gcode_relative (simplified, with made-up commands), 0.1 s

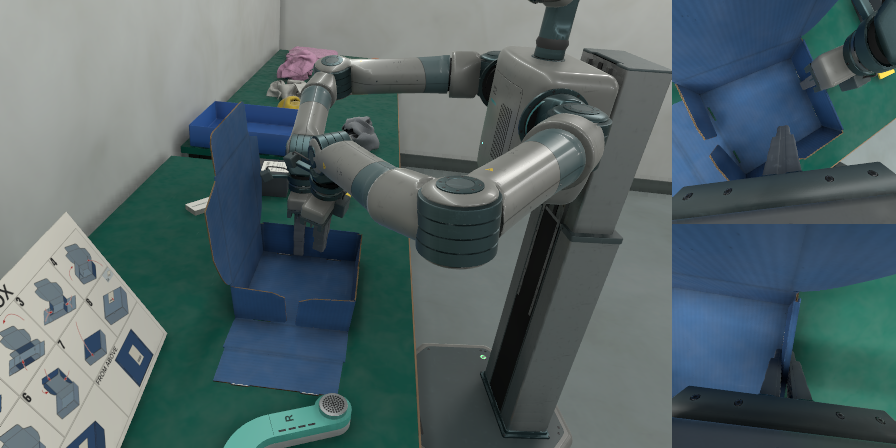R 564 25 24, 0 0 -100, -12 -99 0, 9. L 518 176 131, 3 -33 -94, -41 -86 29, 0. Base. Camera 548 1133 715, -6 -87 -48, -100 2 8

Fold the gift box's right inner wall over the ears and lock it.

T1 G91 G1 X0.0 Y0.0 Z0.0 A0.0 B0.0 C0.0 S6.9
T2 G91 G1 X-11.3 Y-17.3 Z0.4 A-2.2 B-0.7 C-2.5 S0.0
